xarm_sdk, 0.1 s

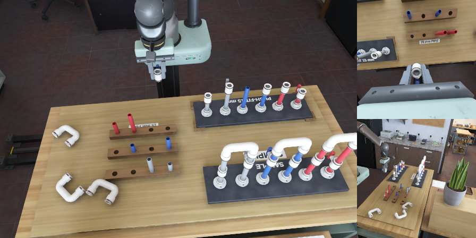R 448 -23 217, 0 0 -100, 0 -100 0, 24. Base. Camera 1077 13 803, -60 2 -80, 8 100 -4
arm.set_servo_cartesian([448.3, -23.1, 216.7, 179.9, -0.1, 0.0])
arm.set_gripper_position(187)
base.move(0.0, 0.0, 0.0)

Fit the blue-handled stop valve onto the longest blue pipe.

arm.set_servo_cartesian([452.3, 31.3, 219.7, 180.1, -0.1, 0.1])
arm.set_gripper_position(2)
base.move(0.0, -0.2, 0.0)
